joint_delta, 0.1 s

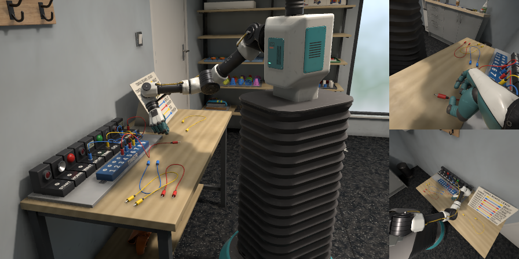R joints 23 44 62 82 -106 -71, 350 -443 775, -39 18 -91, 40 92 1, 11, tips 17 29 106, 18 65 107, 6 43 74, -10 40 66, -22 39 60. Torso joints 336. Base. Camera 843 905 1307, -40 -85 -34, -90 44 -3

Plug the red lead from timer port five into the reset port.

R492500505502506499501t500499500i500500500m500501500r500500500l500500500 B500500500
